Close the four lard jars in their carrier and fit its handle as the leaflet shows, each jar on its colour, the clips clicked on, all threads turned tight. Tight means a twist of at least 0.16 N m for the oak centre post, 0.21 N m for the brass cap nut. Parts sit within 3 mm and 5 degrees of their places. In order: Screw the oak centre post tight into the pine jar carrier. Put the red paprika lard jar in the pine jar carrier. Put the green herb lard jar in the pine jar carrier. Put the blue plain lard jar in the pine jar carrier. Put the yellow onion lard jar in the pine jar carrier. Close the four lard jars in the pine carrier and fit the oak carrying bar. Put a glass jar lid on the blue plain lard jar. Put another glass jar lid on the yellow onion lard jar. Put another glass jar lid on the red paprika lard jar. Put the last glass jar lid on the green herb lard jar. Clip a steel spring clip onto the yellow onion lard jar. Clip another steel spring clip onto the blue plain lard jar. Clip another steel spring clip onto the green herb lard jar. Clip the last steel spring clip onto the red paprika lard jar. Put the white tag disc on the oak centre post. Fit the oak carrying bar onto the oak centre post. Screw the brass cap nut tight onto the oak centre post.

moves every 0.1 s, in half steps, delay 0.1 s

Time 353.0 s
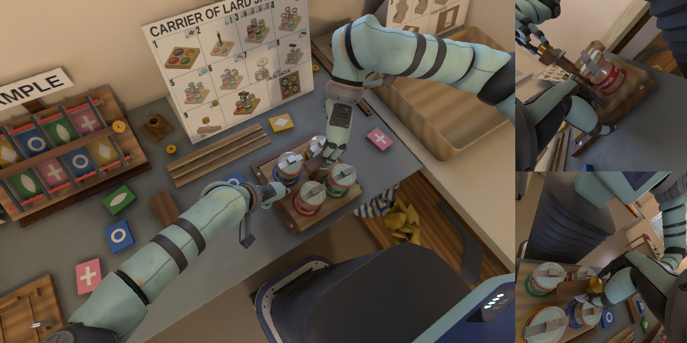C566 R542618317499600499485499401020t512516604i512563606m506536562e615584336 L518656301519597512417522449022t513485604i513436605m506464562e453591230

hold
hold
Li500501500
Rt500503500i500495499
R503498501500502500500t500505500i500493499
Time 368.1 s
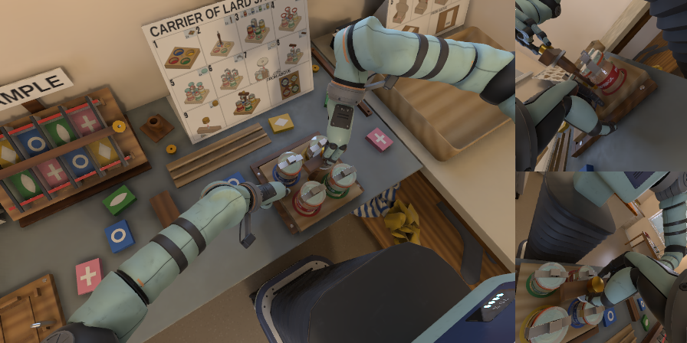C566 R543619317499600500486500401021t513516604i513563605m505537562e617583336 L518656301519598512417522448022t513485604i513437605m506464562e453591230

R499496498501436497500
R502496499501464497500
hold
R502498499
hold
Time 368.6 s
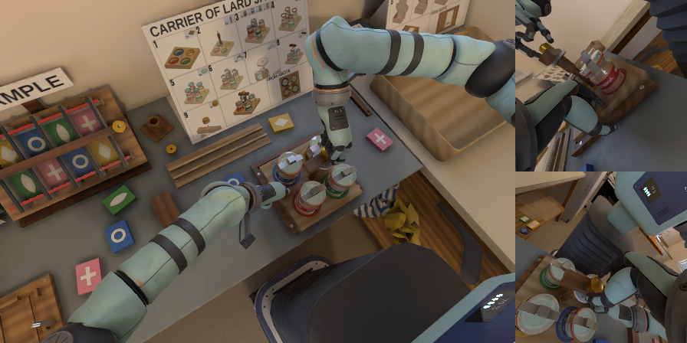C566 R542619317500600499525499403021t513516604i513563605m505537562e605579336 L518656301519597512417522449022t513485604i513436605m506464562e453591230

Rt500503500i500498500
R500498500503502501500t500505500i500495500
R500498500503504501500
R503498501500504500500t500504500i500495500
R503498501500506500500t500502500i500498500
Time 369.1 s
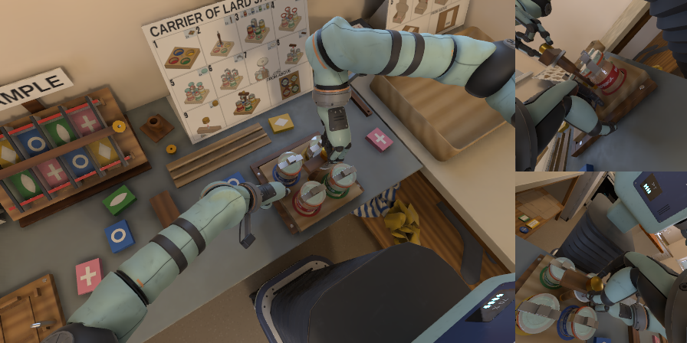C566 R542619317500600500523500403015t513520604i513559605m505537562e605579336 L518656301519598512417522448022t513485604i513436605m506464562e453591230

R502498499500508500500t500505499i500494499m500500499
R502498499500510500500t501509498i501490498m500500497
R502498499500528500500t501510497i501490497
R502498499500552500500t501511497i501489497m500500497e539524499
R503498501500574500500t502512497m500500497 Li500503500
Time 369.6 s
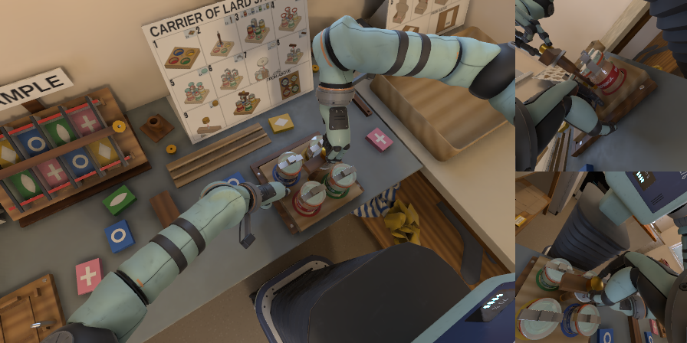C566 R542619317500600501505501400012t512521604i513557605m505537559e608580337 L518656301519597512417522449022t513485604i513436605m506464562e453591230

R503496501501588502500
R502496499501594502500m500500497
R502498499498596501500
R501498502498598501500e565508491
R500498500501598502500m500500498
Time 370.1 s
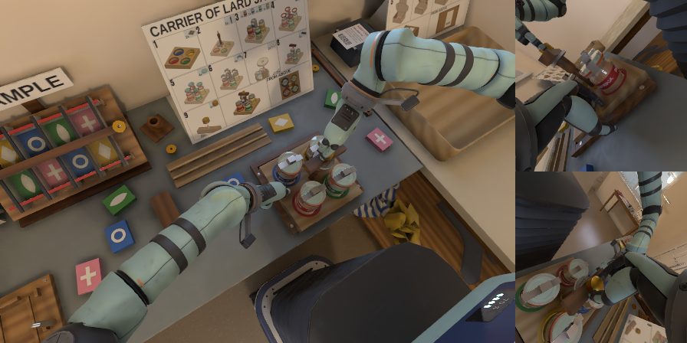C566 R542619317501600501427501432012t512522604i512557605m505537555e627585336 L518656301519598512417522449022t513485604i512437605m506464562e453591230

R502496499501596502500e541498494
R502496499499596503500
R501498497501596502500m500501499
R501498497500596500500e480504503
R499498498500598500500 Li501502500
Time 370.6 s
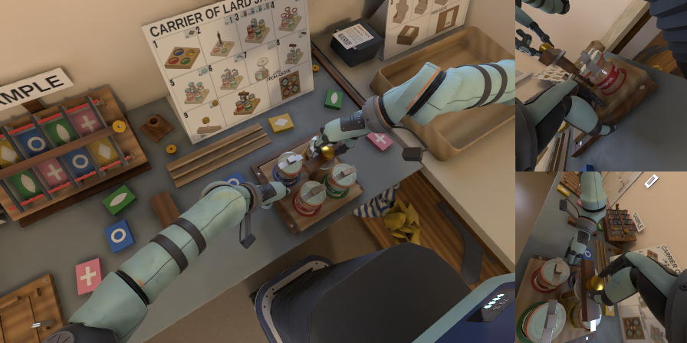C566 R542619317501600500401501517012t512522604i512557605m505537553e635585335 L518656301519598512417522449022t513485604i512437605m506464562e453591230

R499496498500598500500
R499496498502598499500
R499498498502594499500
R499496498504580500500
R500496500503562498500
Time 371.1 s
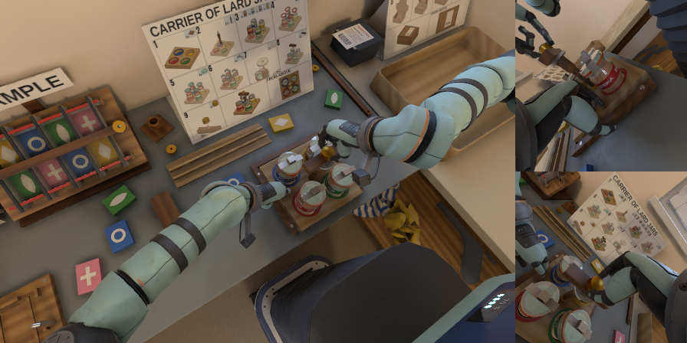C566 R542619317500600498453501588012t512522604i512557605m505538553e618582337 L518656301519598512417522448022t513485604i513436605m506464562e453591230

R498496501502534499500
R500496500502512499500
Rt504510498
hold
R500496500501498497500t503508498i501493498
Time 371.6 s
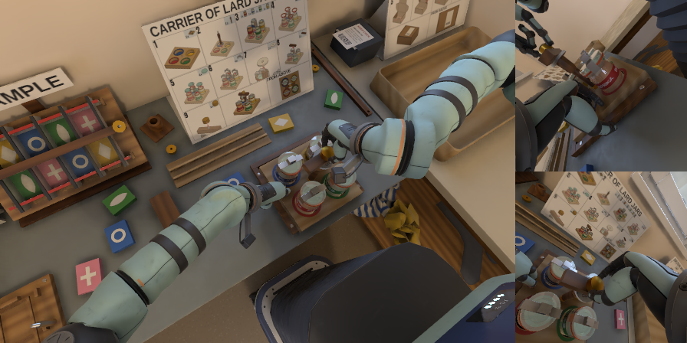C566 R542619317500600500474500596012t512522604i512556605m505538553e609574338 L518656301519598512417522448022t513485604i513436605m506464562e453591230

R500496500499496498500t500503500i500498500
R500496500500488500500t499500500i500501500
R500496500500468500500t499499500i500501500e534544494 Li500503501
R500498500500446500500t500499500i500502500
R502500499500422500500t500498500i500502500
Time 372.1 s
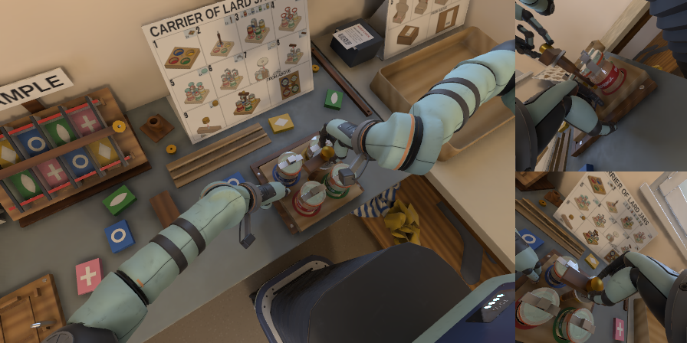C566 R542619317501600499456501590015t511520605i512558605m505538553e612578337 L518656301519598512417522448022t513485604i513436606m506464562e453591230

R504500500500404500500t500497500i500503500
R503498501499396503500
R501498502499394503500m500499504
R501498502499394503500t501499500m500500505
R500498500498394501500t501499500i500501500m500500505e520496497 Li501502499
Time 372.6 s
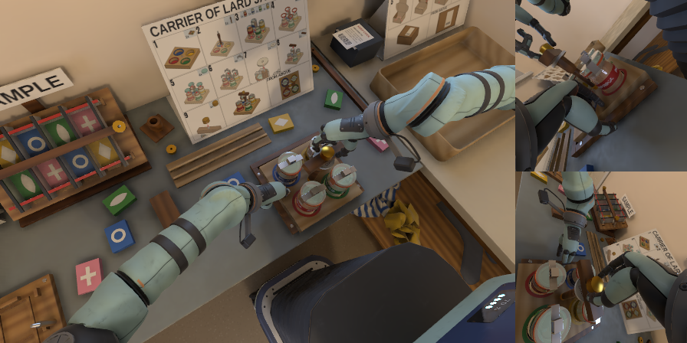C566 R542619317502600501402502518019t511517605i512562605m505537555e633587334 L518656301519598512417522448022t513485604i512437606m506464562e453591230

R500498500498396501500m500500505
R500496500497396502500 L501508497
R499496498498396501500m500499503e449502508 L501508497
R499496498497396499500m500500502
R501498497499394498500
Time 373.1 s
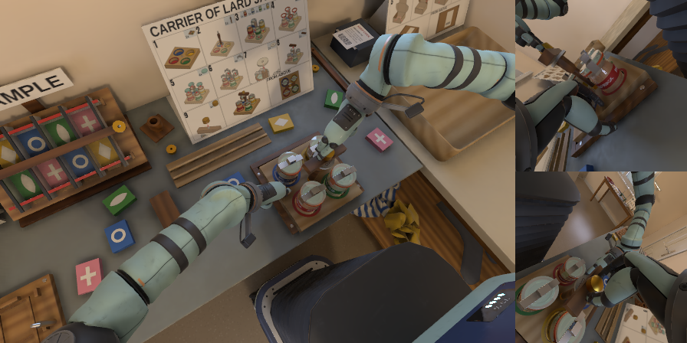C566 R542619317500600501432501427020t512516604i512563605m505536561e630586335 L519656302519598511417522448022t513485604i513437605m506464562e453591230

R500496496499396498500
R500496496499412498500 Li500502501
R501496497500434500500
R502498499502462499500
hold
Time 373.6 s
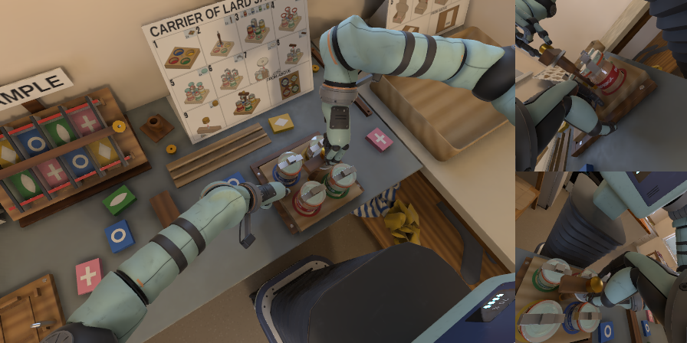C566 R542619317499600500504500400021t512516604i512563605m505537562e611581337 L518656301519598512417522448022t513485604i513436606m506464562e453591230

hold
hold
R502498499497502499500t500505500i500495500
R502498499497504499500
R502498499497506499500t500505500i500495500
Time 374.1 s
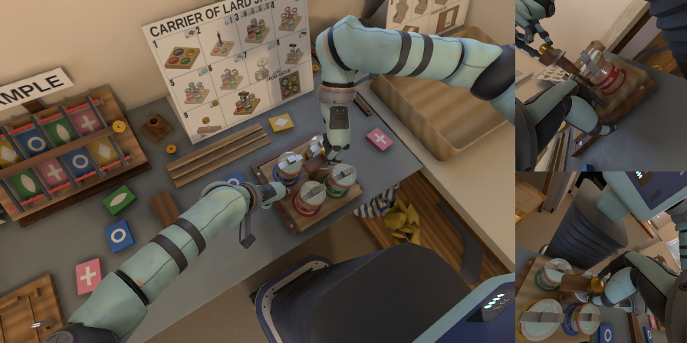C566 R542619317500600500506500400017t512518605i512561605m505537562e610581337 L518656301519598512417522448022t513485604i512436606m506464562e453591230

R502498499500506500500t501501500i501498500
R502498499500506500500t501505499i501495499m500500499
R502496499500510500500t501509498i501491498m500500497 Li501502500
R502496499500532500500t501511497i501490497
R503496501500556500500t501511497m500500497
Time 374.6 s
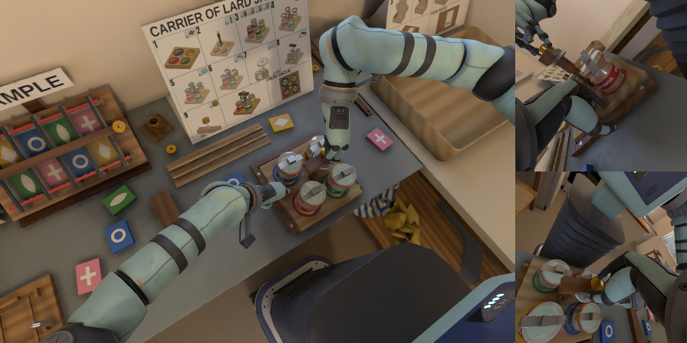C566 R542619317500600500496500400012t512521604i513556605m505537560e611581337 L518656301519598512417522448022t513485604i513436606m506464562e453591230

R503496501500578500500i501490498m500500497e561524496
R502496499500594500500 Li501503499
R502496499501602502500m500500497
R502498499501604502500
R502498499499602503500e556500492
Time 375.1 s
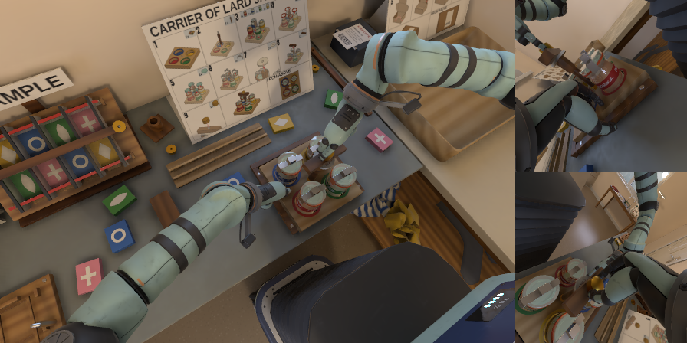C566 R542619317501600500423501436012t512522604i513557605m505537556e628585335 L518656302519598511417522448022t513485604i513436605m506464562e453591230

R502498499499602503500t502510498i501490497m500500498 L501508497
R502496499500604500500e514502496 Li500503501
R502498499500604500500
R499498498500604500500m500501499 L501510497
R500498500502604499500
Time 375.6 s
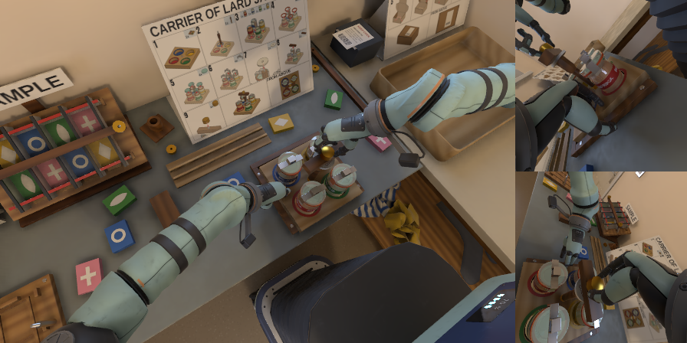C566 R542619316500600499404500529011t512523604i513557605m505537554e635585334 L518656301519598512417522448022t513485604i513437605m506464562e453591230

R500498500502604499500 L499510498
R500496500503602501500
R500496500504586500500
R500496500503566498500 L502508499
R500496500502536499500
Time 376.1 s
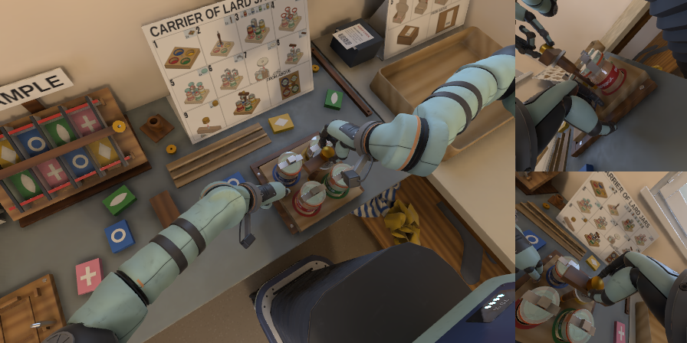C566 R542619316499600500463500593012t513523604i513557605m505538553e615581337 L518656301519598512417522449022t513485604i513436605m506464562e453591230

R501496502502512499500
R503496501
hold
Rt501508498i501493498 Li501502500
R500496500499496498500t500503500i500497500
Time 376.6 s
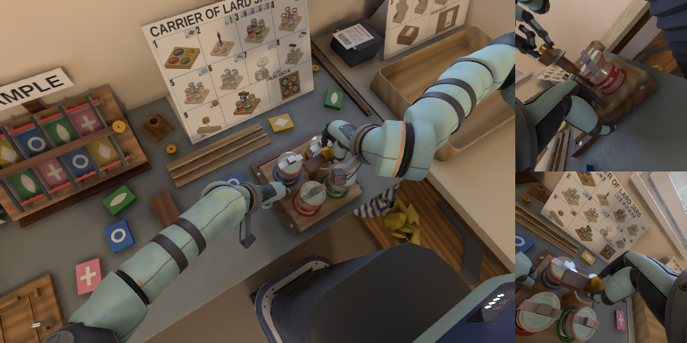C566 R542619317499600501473499596012t512522604i513556605m505538553e609575338 L518656301519598511417522448022t513485604i512437605m506464562e453591230

R502496499499488498500t500499500i500501500
R502496499500470500500t500499500i500501500
R502498499500450500500t500498500i500502500
R504498500500428500500t500498500i500502500
R503498501501412502500t500497500i500504500
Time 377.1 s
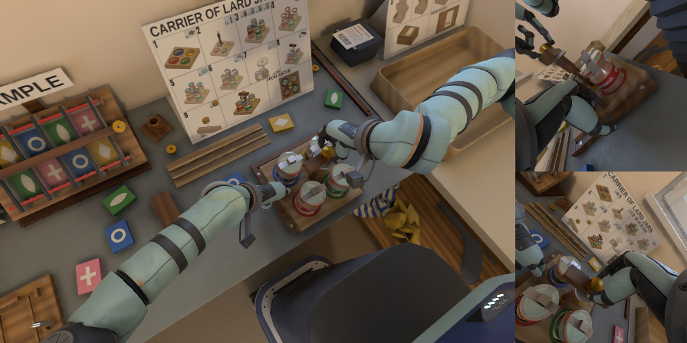C566 R542619316501600500446501584016t512520605i512559605m505538553e616582337 L518656301519598512417522448022t513485604i513436605m506464562e453591230

R502498499499404503500t500497500i500503500e585526485
R502498499498402501500t500497500i500501500m500499502
R501498502499404503500m500499505
R501498502499404503500i501500500m500499506
R500498500498404501500i500501500m500499506e507496500
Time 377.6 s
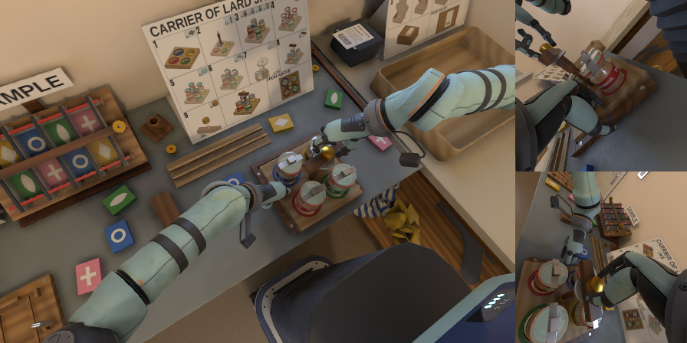C566 R542619317500600501400500509020t512516605i512562605m505537556e635587334 L518656301519598512417522448022t513485604i513437605m506464562e453591230

R500496500498404501500m500500504
R500496500498404501500m500500503e464502506
R499498498497404499500
R501498497499404498500 Li500502501
R501496497499406498500
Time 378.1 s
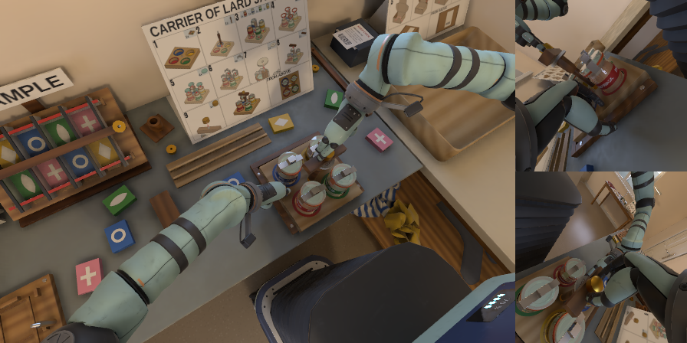C566 R542619317499600500433500426021t512516605i512563605m505536562e629586335 L518656302519598511417522448022t513485604i513437605m506464562e453591230

R501496497499420498500
R501496497499438498500
R502496499500464500500
hold
Li501502500
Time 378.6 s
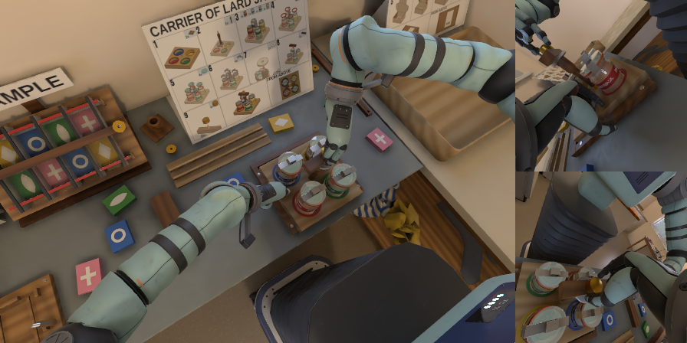C566 R542619317499600499483499401021t512516605i512563605m505536562e615583337 L518656301519598512417522449022t513485604i513437606m506464562e453591230

hold
Rt500503500i500497500 Li501501499
R500498500502502499500t500506500i500495500
R500498500502504499500i500495500
R500498500500506500500t500505500i500495500
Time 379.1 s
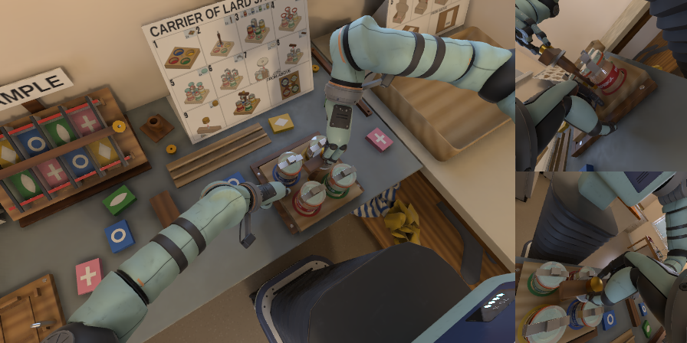C566 R542619317500600500482500402015t512520605i513560605m505536562e615582337 L518656301519598511417522448022t513485604i513436605m506464562e453591230

R502498499500506500500t501504499i501496499 L501508497
R502498499500506500500t501507498i501492498m500500498
R502498499500510500500t501510497i501490497m500500497 Li500502501
R502498499500528500500
R502498499500550500500t501510498i501490498m500500497 Li500503501
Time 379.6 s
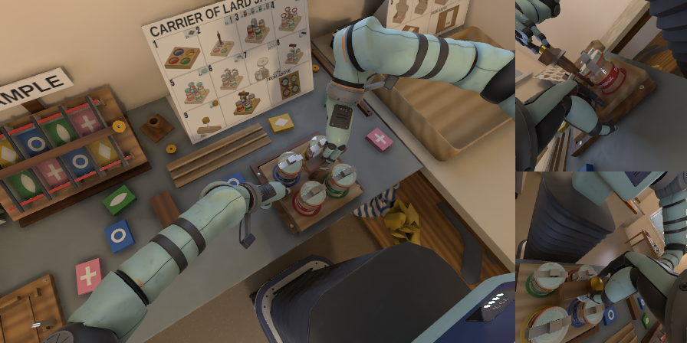C566 R542619317500600500473500404012t512522604i513557605m505536560e617583337 L518656301519598511417522448022t513485604i513436605m506464562e453591230

R503496501500572500500e552516494 L502510499
R503496501500588500500t502510498m500500497 L502510499
R502498499498594501500
R500498500499594503500
R500498500501594502500m500500498e536498494
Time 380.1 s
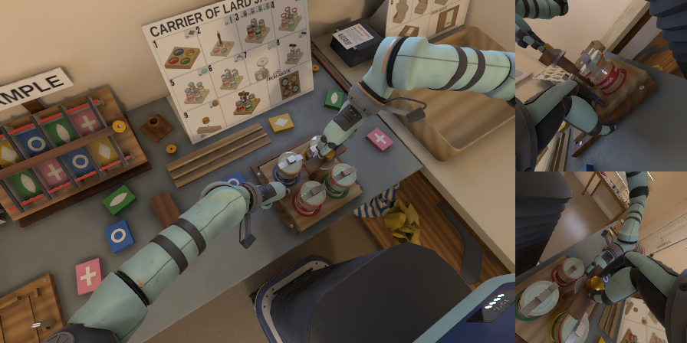C566 R542619317501600500414501449012t512522604i513557605m505536556e631585335 L518656301519597512417522448022t513485604i512437606m506464562e453591230

R502498499500596500500
R502496499500594500500 Li501502500
R499496498501594502500m500501498e478508502
R499498498501596502500
R500498500500596500500 L501508497
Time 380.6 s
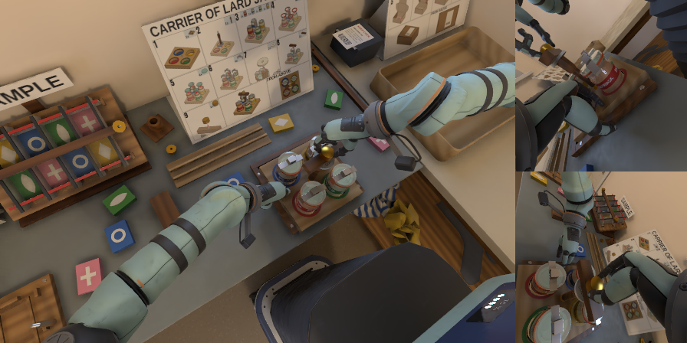C566 R542619317500600499407501537012t512522604i513557605m505537553e634585335 L518656301519597512417522448022t513485604i513437605m506464562e453591230

R500496500502596499500 Li500502500
R499496498503592498500 L501510497
R499496498503578498500
R500496500502560499500
R500496500502534499500
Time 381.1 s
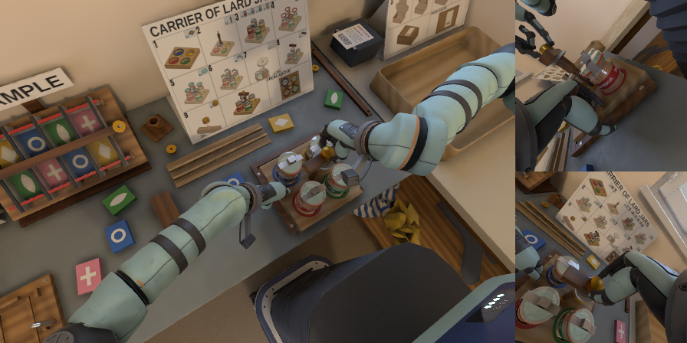C566 R542619317499600499464500593012t511522604i513557605m505537553e614580337 L518656301519598512417522448022t513485604i512436605m506464562e453591230

hold
hold
Li501502500
Rt503506499i501494499
R500496500502496499500t501502500i500498500
R500496500500490500500t500499500i500501500
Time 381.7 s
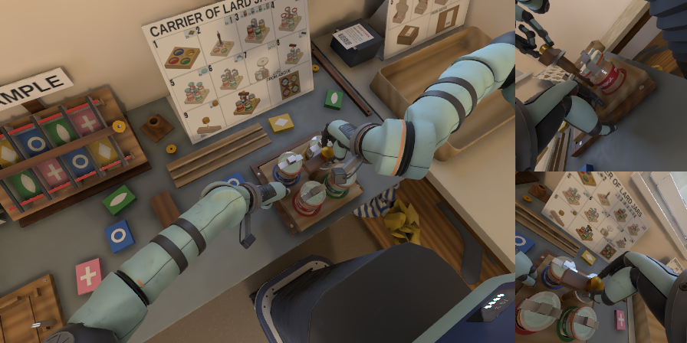C566 R542619317499600500473500596012t511522604i513557605m505537553e609575338 L518656301519598512417522448022t513485604i512436605m506464562e453591230

R500496500500472500500t500499500i500501500 Li501503500
R502498499500452500500t500499500i500502500
R503498501500432500500t500498500i500502500 L502508499
R503498501500416500500t500496500i500504500
R503500501500408500500e582528485
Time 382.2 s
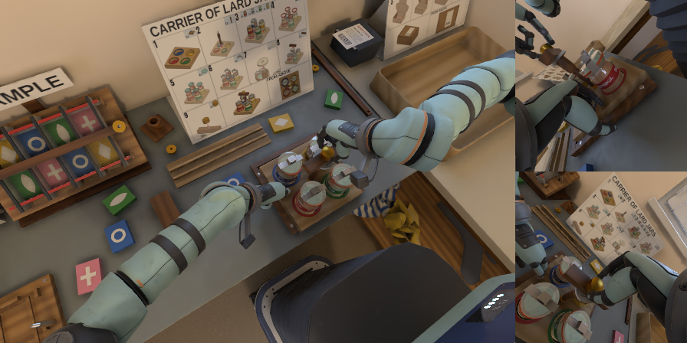C566 R542619317500600500441501581016t511519605i512560606m505537553e620584336 L518656301519598512417522448022t513485604i513436605m506464562e453591230

R502500499498406501500i500502500m500499503
R502498499499408503500t501499500m500499506 L501510497i501503500
R500498500499408503500m500500507
R500498500498408501500m500500505e512496500
R500498500498408501500m500500504
